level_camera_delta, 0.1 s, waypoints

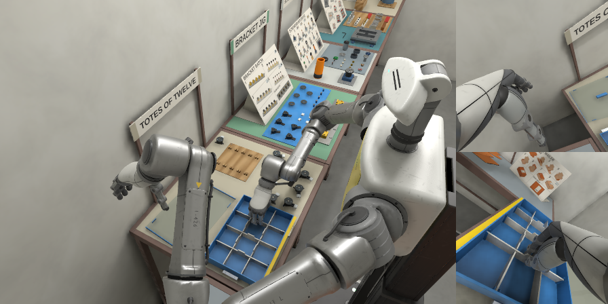R 95 1097 724, -5 100 -6, -51 -8 -86, 0, tips 17 42 135, 26 58 136, 7 58 136, -10 45 63. L -228 643 502, 0 100 0, 91 0 -41, 104, tips 9 10 133, 25 -112 135, 6 -113 135, -11 -113 131. Base. Camera 1133, -2 70 71, 100 3 0

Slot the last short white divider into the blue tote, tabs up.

R500501500500500500503t500498500i500502500m500502500r500499501 L500500500500500500500 B500501500
